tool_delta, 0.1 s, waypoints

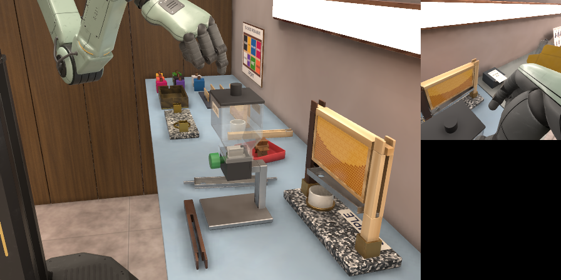R -4 160 821, 34 89 29, 64 1 -77, 30, tips 19 22 148, 20 90 150, 8 52 89, -14 48 79. Camera 1348, 0 37 93, 100 1 0

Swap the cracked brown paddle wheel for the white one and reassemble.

done
